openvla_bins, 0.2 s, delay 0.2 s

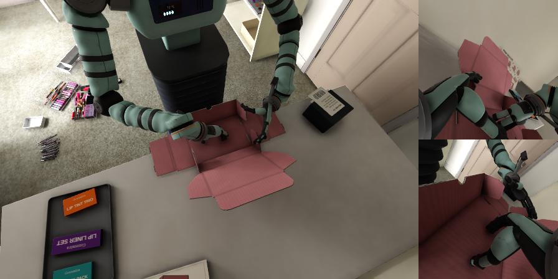R 14 -1 720, 1 41 91, 96 -25 10, 62, tips 13 2 104, 18 77 105, 3 77 105. L 127 -55 658, -96 26 -6, -27 -91 31, 81, tips 12 32 89, 18 -110 90, 4 -111 91. Base. Camera 1473, 0 -40 -91

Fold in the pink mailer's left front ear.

128 128 128 128 128 128 218 128 128 128 128 128 128 128 128 128 124 120 134 119 131 127 255 128 128 128 128 128 128 128 128 128 128 128 128
